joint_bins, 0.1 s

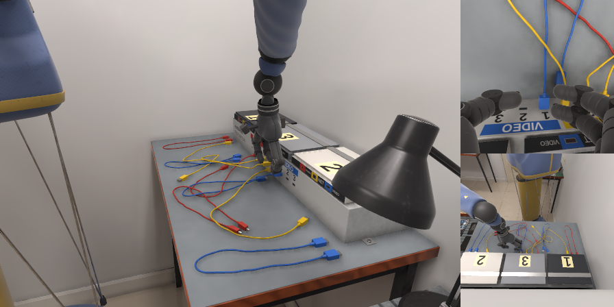R joints 85 76 -108 116 -61 -14 67, 599 -502 78, 14 5 -99, 50 86 12, 41, tips 0 -33 158, 15 31 160, -15 30 160. Torso joints 859. Camera -111 -1037 464, 66 66 -36, 70 -71 -1

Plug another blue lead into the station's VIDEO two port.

128 136 129 130 126 129 127 67 128 128 128 128 128 128 128 128 128 128
